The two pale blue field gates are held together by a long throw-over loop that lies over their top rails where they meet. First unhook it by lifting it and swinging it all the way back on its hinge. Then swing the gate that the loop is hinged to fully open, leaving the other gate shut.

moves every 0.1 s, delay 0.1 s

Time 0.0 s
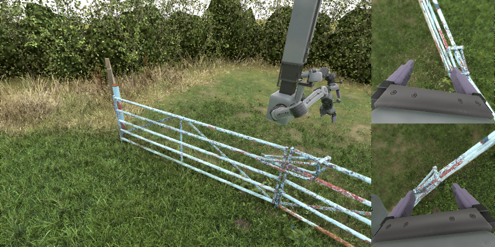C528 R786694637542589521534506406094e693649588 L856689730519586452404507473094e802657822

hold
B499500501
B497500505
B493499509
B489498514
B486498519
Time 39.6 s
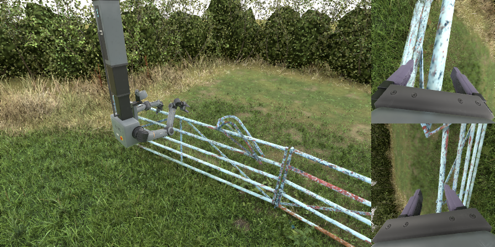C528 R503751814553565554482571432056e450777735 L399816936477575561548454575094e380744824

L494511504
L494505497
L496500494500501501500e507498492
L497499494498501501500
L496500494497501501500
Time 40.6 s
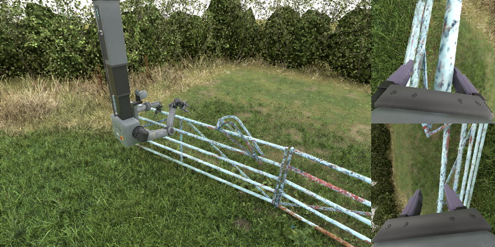C528 R504750815554565554482571432056e450777735 L395819936477578559550458575094e381743824

L490501484497501502500
L489501482497501502500
L488501481496501501500
L488501481496501501500
L487501481496502502500
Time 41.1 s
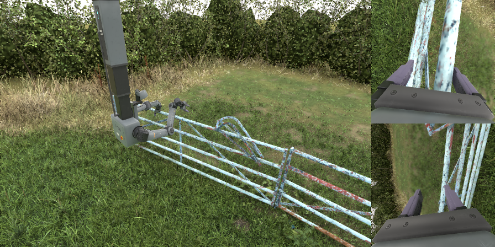C528 R504750815554565554482571432056e450777735 L392818931476581554553464577094e382740822

L487501481495502502500
L487501480494501502500
L486501480494502502500
L485500479493502503500
L484500478492502503500
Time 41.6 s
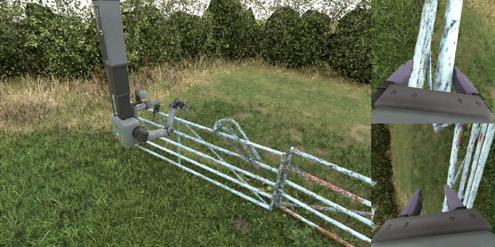C528 R504750815553565554482571432056e450777735 L388818926476584549557472577094e383735819

L482499476491503504500
L480499473490503505500
L478498471489503505500
L475498468488503505500
L473497466488503506500
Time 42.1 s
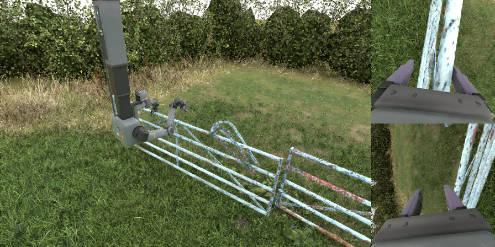C528 R504750815554565554482571432056e450777735 L380816916472589535563490577094e382730817

L471497465487504506500
L469496463485504507500
L467496462484504508500
L466495461484504508500
L465495462484503509500
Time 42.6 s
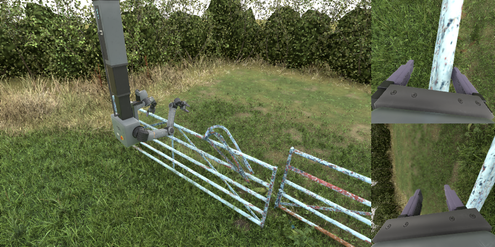C528 R504750815554565554482571432056e450777735 L368813903463591518568513572094e382725815

L464494462483503510500
L464494463482504510500
L464494465482503511500
L466494468484503511500
L477496478489502507500
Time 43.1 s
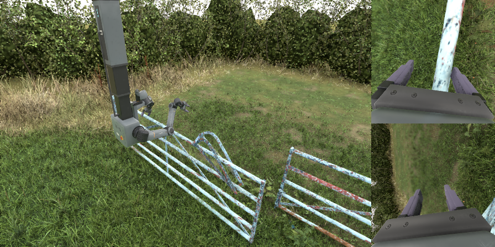C528 R503750814553565554482571432056e450777735 L353810888449586497567542561094e382724814

L489499489
hold
hold
hold
hold
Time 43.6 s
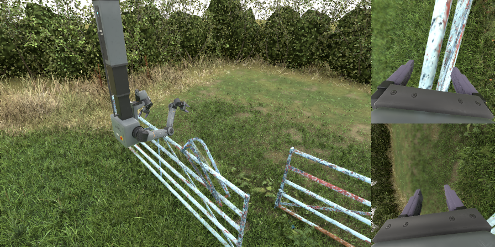C528 R503751814553565554482571432056e450777735 L350810886447584493566547559094e382724814

L500500500499500500460
L500499500500500500460
L500499500500500500460
hold
L500500500500500500460
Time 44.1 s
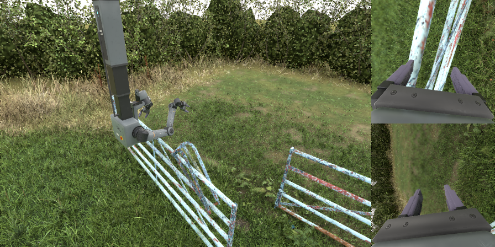C528 R503751814553565554482571432056e450777735 L350810885447584493566547558077e382724815

L500500500500500500460
L500500500500500500460
L500500500500500500460
L500500500500500500466
hold
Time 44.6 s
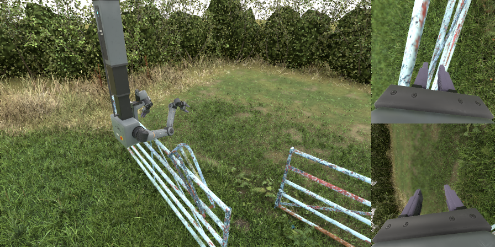C528 R503751814553565554482571432056e450777735 L350810885447584493566547558005e382724815

hold
hold
hold
hold
L497503494497500500500
L493506487493500499500
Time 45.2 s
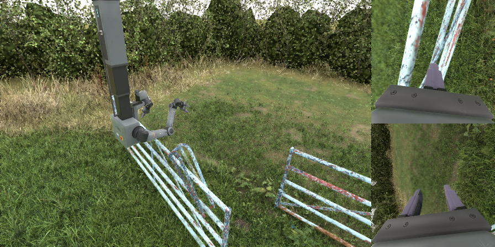C528 R503751814553565554482571432056e450777735 L349811884447584490567549557000e382724815

L491509482490500499500
L490510481489500498500
L488510480489500498500
L486508480491499499500
L486506484494500499500
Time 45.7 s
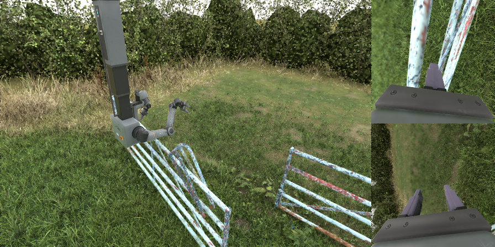C528 R503751814553565554482571432056e450777735 L342816873449582474568556547000e379724818

L487504488
L491503493
L495501496
L496500497
L496500497
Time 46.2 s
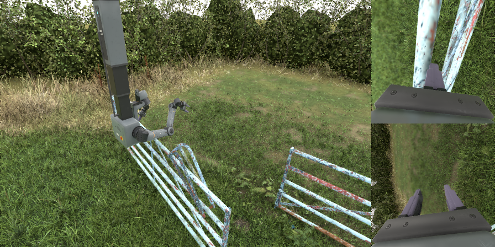C528 R503751814553565554482571432056e450777735 L339817870450583474569556546000e381725816

L494500496499500499500
L492500494
L490500493
L488500491499499501500
L486500490498499501500
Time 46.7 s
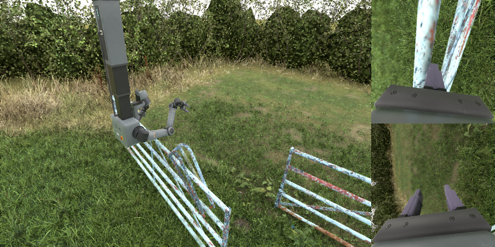C528 R504750814554565554482571432056e450777735 L339816870453585476571553547000e382725816

L483500488498500501500
L480500486497500501500
L478501484497500502500
L476501483496500502500
L474501482496500502500
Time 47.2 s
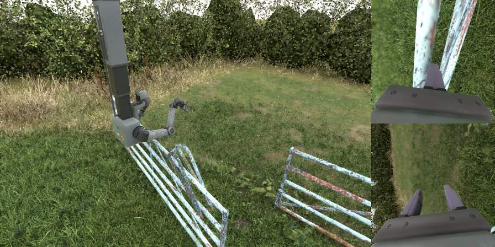C528 R504750815554565554482571432056e450777735 L336816868456587477573549547000e382724814

L473501481496500501500
L471501480496501501500
L470501479496501501500
L469501479496501501500
L467501478496501500500
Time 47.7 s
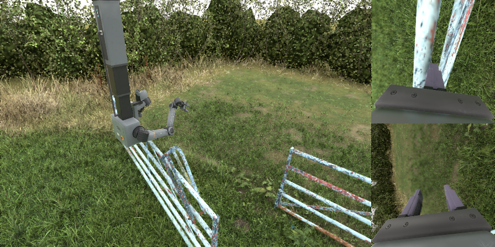C528 R504750815554565554482571432056e450777735 L327816862461589477577545545000e383724813

L465501477496501499500
L462501476495501499500
L460501475495502499500
L457501474496502498500
L454501473496502498500
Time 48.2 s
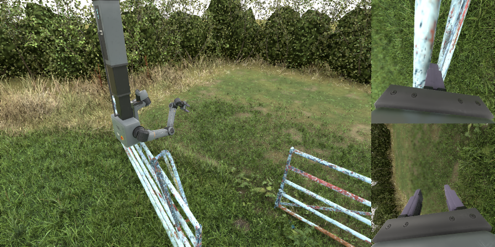C528 R505750815554565554482571432056e450777735 L314816854469592477583538541000e381724815

L450501471495503499500
L447501470495503499500
L443501470495503499500e481505524
L439501469495504499500e476505527
L435501469495504499500
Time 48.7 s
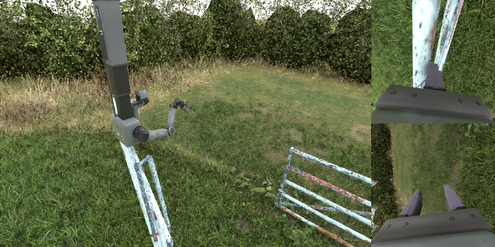C528 R505750815554565554483571432056e450777735 L294816844478595476589529535000e372724826

L432501469495505500500
L428501469495506501500
L425501470495506501500
L423501472495506502500
L420501473496507503500
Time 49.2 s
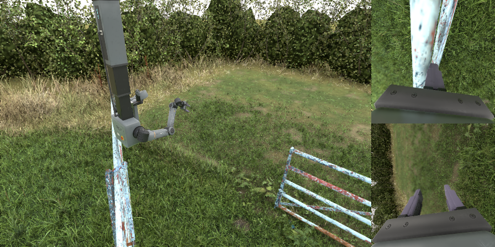C528 R505750815554565554483571432056e450777735 L269817834484595474594523526000e350727843

L418501475496508503500
L416501477496508504500
L414501479497509505500
L413501482498510507500
L411500485498510508500
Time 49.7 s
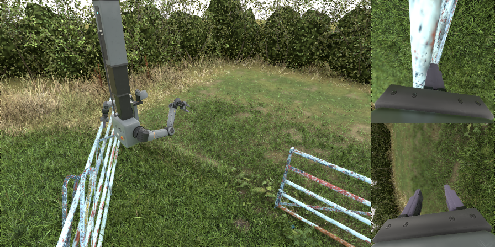C528 R504750814554565554482571432056e450777735 L228817825478594472596525511000e318734852

L410500487499510509500
L409500490500510511500
L408500494501511513500
L408499497502511515500
L407499500503512516500
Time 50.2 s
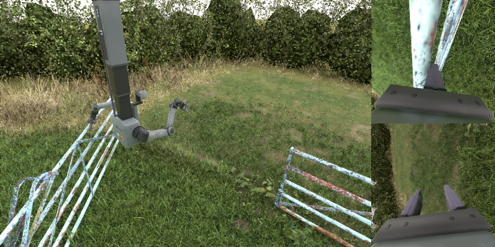C528 R504750814554565554482571432056e450777735 L186817822458588479591541495000e289742849

L407498504504512518500
L407497507506512521500
L407496511508513523500
L408494514509514525500
L408492518510514528500
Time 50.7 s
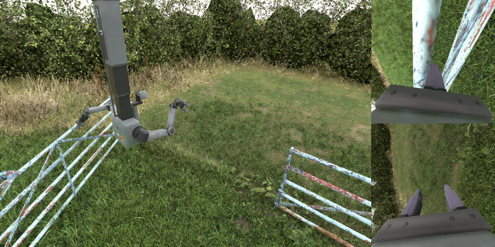C528 R504750814554565554482571432056e450777735 L145818826430571499570569485000e265751837

L412490521511514530500
L427488520511513527500
L447487517509510521500
L475497510506506511500
L496504502
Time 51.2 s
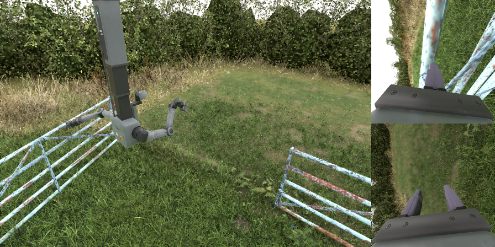C528 R503751814553565554482571432056e450777735 L112815835410535525533594488000e246764817

hold
hold
hold
L504499498499500498540
L511499497499500497540
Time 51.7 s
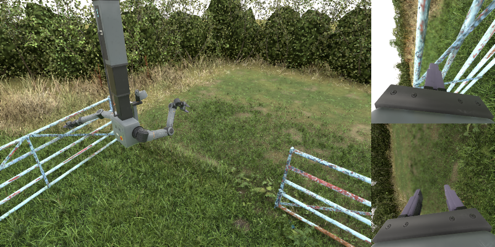C528 R503751814553565554482571432056e450777735 L113815834410536525534593488000e247763818

L517496497499500495540
L522493495498500493540
L528491492497500491540
L534489490497500489540
L538489490497499488540
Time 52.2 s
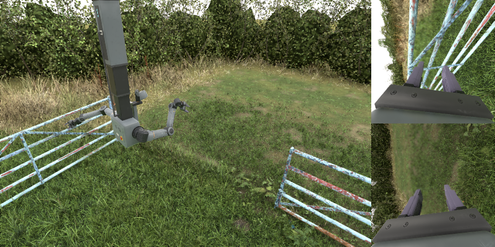C528 R503751814553565554482571432056e450777735 L127811831416550524547587484061e256755830

L538489490496499488533
L533490491497500489500
L527492493498500491500
L521494494498500493500
L515496496498500494500
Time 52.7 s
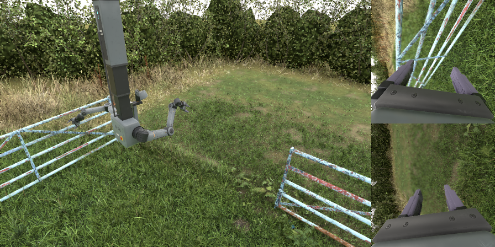C528 R503751814553565554482571432056e450777735 L143806826426564520561576480094e265751837

L507498498
hold
L500500500
hold
hold
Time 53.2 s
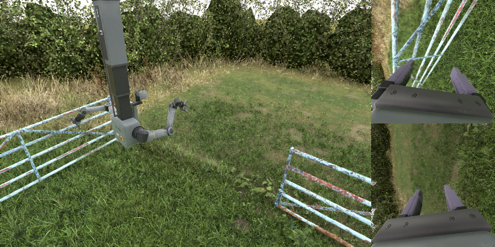C528 R503751814553565554482571432056e450777735 L145805826428567520564574480094e266751837

hold
hold
hold
hold
hold
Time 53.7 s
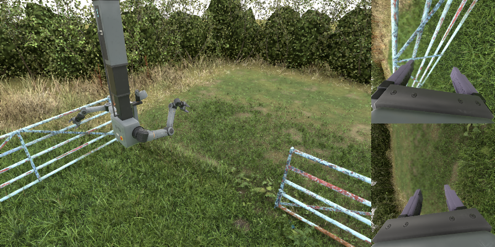C528 R503751814553565554482571432056e450777735 L145805826428567520564574480094e266751837

done
